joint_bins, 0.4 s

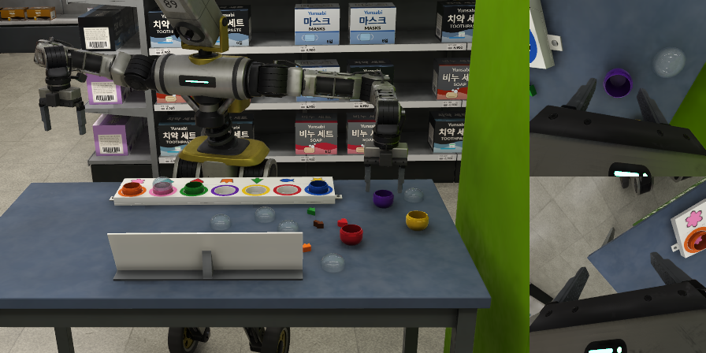R joints 143 77 -126 122 -73 98 -135, 331 -330 173, 0 0 -100, 4 100 0, 110. L joints 106 110 -103 97 85 -93 -2, 249 587 54, 0 -1 -100, -17 99 0, 73. Torso joints 372. Base. Camera 1926 822 779, -88 -30 -38, -31 95 -2

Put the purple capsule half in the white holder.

128 128 128 128 128 128 128 255 124 128 119 127 128 141 128 169 128 128 128 128
